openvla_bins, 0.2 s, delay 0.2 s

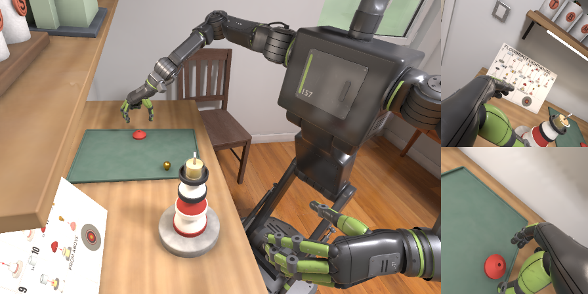R -317 -112 985, -12 78 61, -97 5 -25, 69, tips 15 5 125, 24 89 126, 6 89 126, -10 41 66, -21 39 59. L 119 120 400, -63 -18 75, 76 -31 57, 96, tips 15 12 123, 21 -106 124, 4 -106 125, -13 -107 122, -28 -104 102. Base. Camera 625, 12 -80 -59

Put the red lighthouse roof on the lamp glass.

128 128 128 128 128 128 185 128 128 128 128 128 128 128 128 128 128 128 128 128 128 128 128 128 128 128 128 128 255 128 128 128 128 128 128 128 128 128 128 128 128 128 128 128 128 128 128
